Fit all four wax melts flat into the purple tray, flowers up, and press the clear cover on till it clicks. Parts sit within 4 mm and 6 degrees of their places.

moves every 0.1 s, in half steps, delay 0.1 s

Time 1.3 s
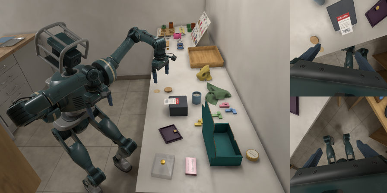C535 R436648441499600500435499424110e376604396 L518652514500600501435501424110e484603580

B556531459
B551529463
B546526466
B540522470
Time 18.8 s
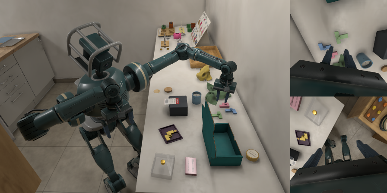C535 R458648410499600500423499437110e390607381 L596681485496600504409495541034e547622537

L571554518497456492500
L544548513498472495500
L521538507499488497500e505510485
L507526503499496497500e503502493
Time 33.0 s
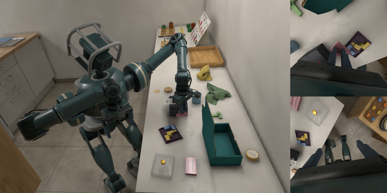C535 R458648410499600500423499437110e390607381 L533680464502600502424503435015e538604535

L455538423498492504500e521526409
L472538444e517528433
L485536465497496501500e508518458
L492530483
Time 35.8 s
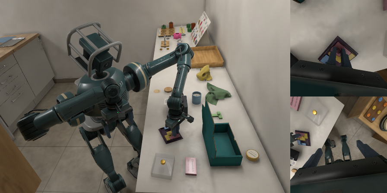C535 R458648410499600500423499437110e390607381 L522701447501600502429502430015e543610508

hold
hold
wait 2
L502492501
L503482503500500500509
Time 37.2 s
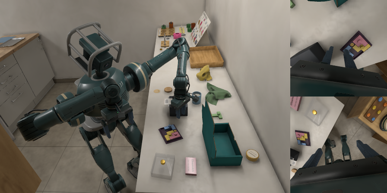C535 R458648410499600500423499437110e390608381 L534685469501600500428501430034e543615541

L594502564501502498500
L603506550501502498500
L612510533
L619516518503502499500
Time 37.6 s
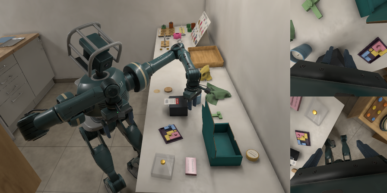C535 R458648410499600500423499437110e390607381 L553686483501600500427501432034e541629557

L621522503501504498500
L621526493
L602528486
L580528483502502496500
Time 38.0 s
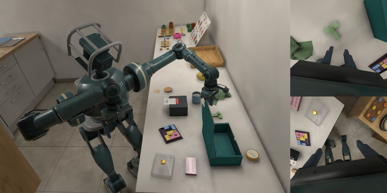C535 R458648410499600500423499437110e390607381 L578690484500600500425500434034e543625550

L550524487
L526522492
L510518498
L503512499
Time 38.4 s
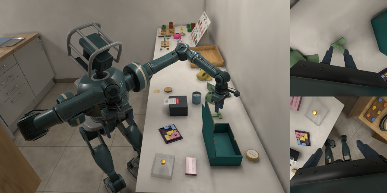C535 R458648410499600500423499437110e390607381 L590695482501600501425501434034e546624541

L500506500
hold
L500502500
hold
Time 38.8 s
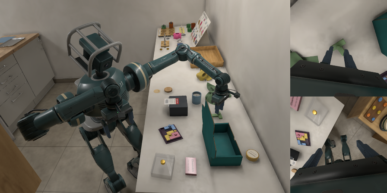C535 R458648410499600500423499437110e390607381 L590697482502600501425502434034e546624540

hold
hold
L500502500
L501506498
L501514498500498500500
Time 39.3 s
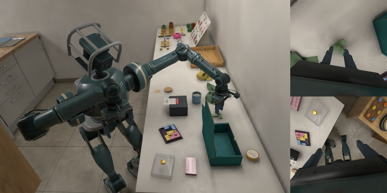C535 R458648410499600500423499437110e390607381 L590697482502600501425502434034e547624540

L501518498502498501500
L502520501
L502518501
L500512500
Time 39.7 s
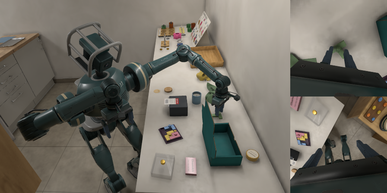C535 R458648410499600500423499437110e390607381 L591701482501600502425502434034e547625539

L500506500
hold
hold
L500500500500500500477
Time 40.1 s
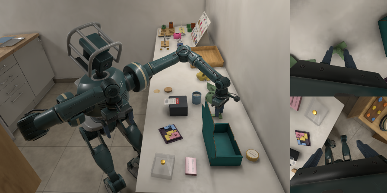C535 R458648410499600500423499437110e390607381 L591702482501600502425502434034e547625539

hold
hold
hold
hold
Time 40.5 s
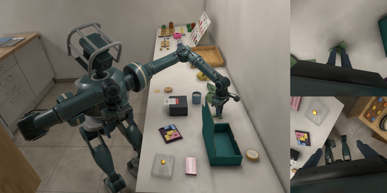C535 R458648410499600500423499437110e390607381 L591702482501600502425502434015e547625539

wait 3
L497492501
L495480502500502500500
L486454502500512500500
L474430504500524500500e488492532
L455416504500538500500e484492541
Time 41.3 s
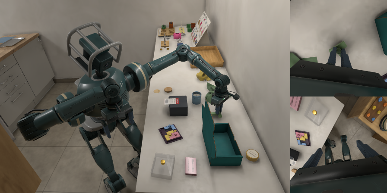C535 R458648410499600500423499437110e390607381 L589697482501600501423502436015e546624541

L438418507501552503500e483496543
L425436506502566501500
L418462503502572501500
L415480499502576501500
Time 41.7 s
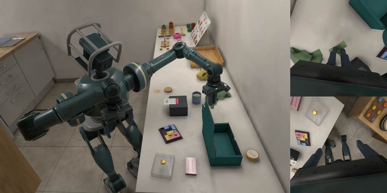C535 R458648410499600500423499437110e390607381 L577681483502600501405502469015e543624550

L417488496501574503500
L416492491501574503500
L418494488502576501500
L420496482502576501500
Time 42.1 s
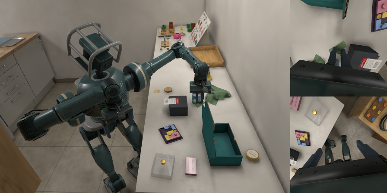C535 R458648410499600500423499437110e390607381 L559677482501600501403501525015e541626555

L422496478499576502500
L424498475499574502500e504484480
L425500471499574502500e506478472
L425504467502574501500e506468461
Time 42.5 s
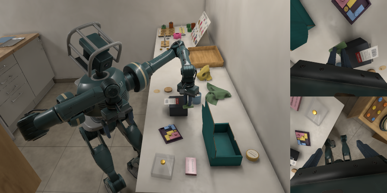C535 R458648410499600500423499437110e390607381 L542676478502600501432501573015e542622552

L427506463502574501500
L428510459499574502500
L430516456499574502500
L433524453499574502500
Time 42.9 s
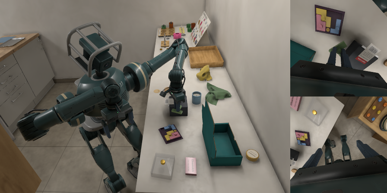C535 R458648410499600500423499437110e390607381 L526678470502600501481499598015e543614542

L435530449499570502500
L444532453499562502500
L454532460499550502500
L471532472499534502500e504506447
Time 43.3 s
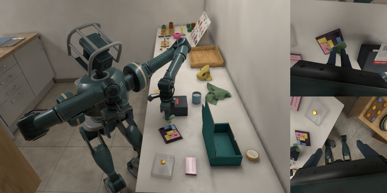C535 R458648410499600500423499437110e390607381 L511685459501600501537498593015e543608520

L486532483498520499500e507512466
L494528493498508499500
L498524499
L500518500
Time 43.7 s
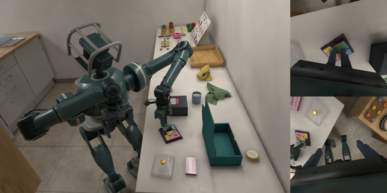C535 R458648410499600500423499437110e390607381 L508691456502600500549499587015e544610515

L500512500
L500506500
L500504500
hold
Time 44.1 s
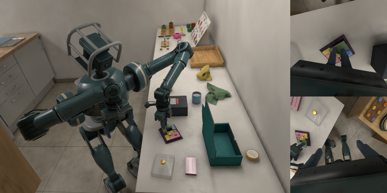C535 R458648410499600500423499437110e390607381 L508694456502600500549499587015e544610514

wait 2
L501500498
L503504499
L503510499501500503500
L500514500
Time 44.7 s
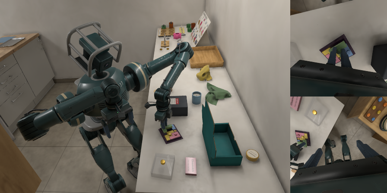C535 R458648410499600500423499437110e390607381 L508694455502600500549499587015e544611514

L500516500
L500516500
L500518500
L500518500
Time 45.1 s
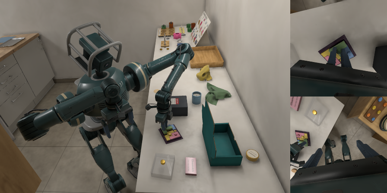C535 R458648410499600500423499437110e390607381 L508698455501600501549499587015e545613512

L500514500
L500510500
L500508500
hold
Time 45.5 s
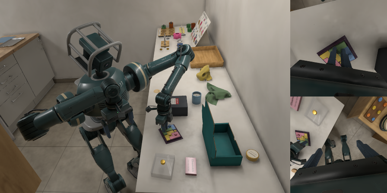C535 R458648410499600500423499437110e390607381 L508701455501600501549499587015e545613511

hold
L500500500500500500510
hold
hold
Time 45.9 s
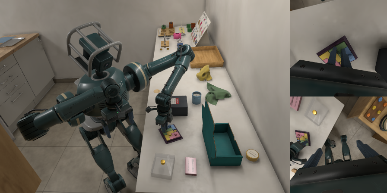C535 R458648410499600500423499437110e390607381 L508701455501600501549499587018e545613511

hold
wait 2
R505504498500500500460 L500494500
R512512497500500500460 L500484500
R535530491500500500460 L503462503
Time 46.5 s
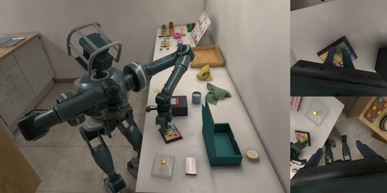C535 R459649410499600500423499437097e391608381 L508700455501600501549499587025e545613512

R559548485500500500460 L509440510
R587562477500500500460 L521424527
R606568473500500500461 L534420546e498502593
R616572471 L551422567e498524617
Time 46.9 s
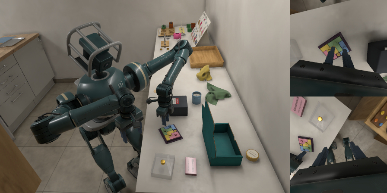C535 R476662406499600500423499437061e406613381 L512684461501600500549499587025e544610526

R613572472 L565436581e496546627
R596572475 L571458591501500498500e492570626
R576572481 L575478597
R547568488 L576492600
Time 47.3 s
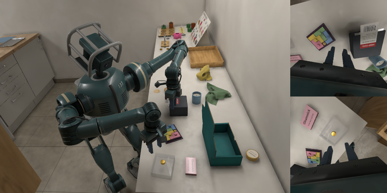C535 R495676401498600501423499437040e420620384 L525675477501600500549500587025e543619547

R523558493 L577500598
R508546497 L572502593
R503534499 L567502587
R500518500e500500500 L550502564e472554534
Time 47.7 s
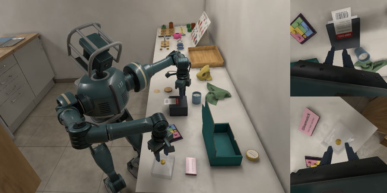C535 R500687400499600500423499436040e426627385 L540674498500600500549500587025e538644566

R501508498 L532502541e478512530
L525502533e481496522
L519500522501500498500e486500516
L512500512e493498506
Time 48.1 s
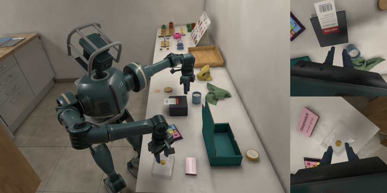C535 R500689400499600500423500437040e426627385 L548674507500600500549500587025e532651573

L504500506
L501500503
hold
hold
R500504500
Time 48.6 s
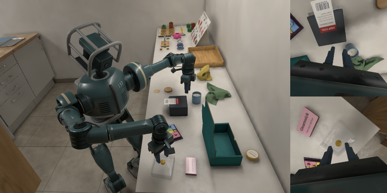C535 R500689400499600500423500437040e426627385 L548674508501600501549499587025e531652573

R500510500
R500520500498498499500
R501528498
R501530498
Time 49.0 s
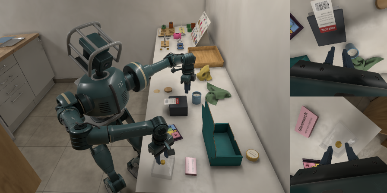C535 R500692400500600500423500436040e427628385 L548674508501600501549499587025e531652573

R500526500
R500518500
R500508500
hold
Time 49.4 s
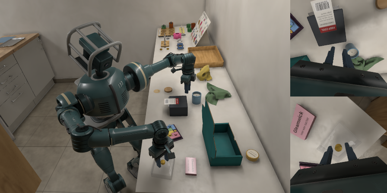C535 R500697399500600500423500436040e427631384 L548674508501600501549499587025e531652573

hold
R500500500500500500475
hold
hold
hold
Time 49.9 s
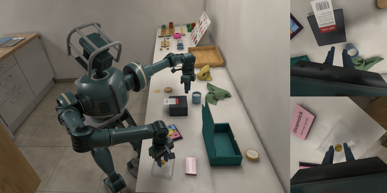C535 R500697399500600500423500436027e427631384 L548674508501600501549499587025e531652573

hold
hold
hold
R500500500500500500494
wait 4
R500494500
R502482505500498500500
R504456519500494500500
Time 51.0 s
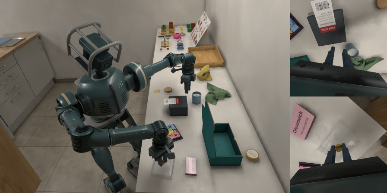C535 R500696400500600500423499436021e427630384 L548674508501600501549499587025e531652573

R512434538500488500500
R519422565500480500500
R526424590500474500500
R528446609502470501500
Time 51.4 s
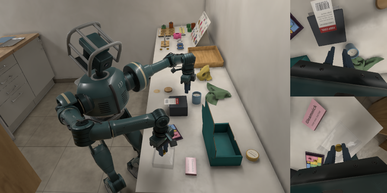C535 R503682410500600500431500427021e432623390 L548674508501600501549499587025e531651573

R532472619502466501500
R534496620500464500500
R534510620500464500500
R528518604500470500500
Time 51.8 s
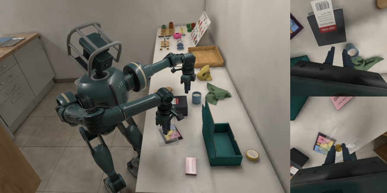C535 R510677436499600500452499412021e445622403 L548674508501600501549499587025e531651573

R522524584501476498500
R515524555503484499500
R509524530502492501500
R504524511500498500500
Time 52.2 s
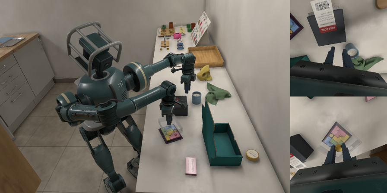C535 R514682451499600500466500406021e450625411 L548674508501600501549499587025e531651573

R501522503e501502503
R500516500
R500510500
R500506500
